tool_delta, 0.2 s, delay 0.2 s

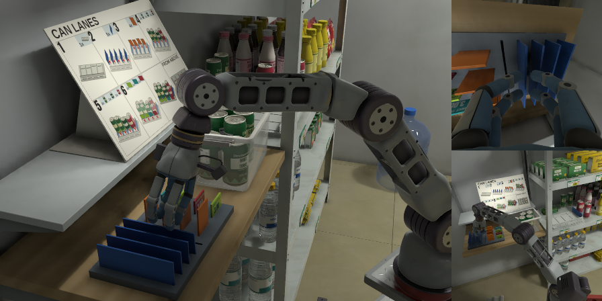R -121 513 764, -28 94 -20, -28 -28 -92, 13, tips 18 -15 146, 18 14 146, -18 14 146, -18 -15 146. Base. Camera 600, 0 44 90, 100 1 0

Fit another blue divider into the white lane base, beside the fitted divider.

R500496513500500500499i500500500m500500500r500500500 B500500500
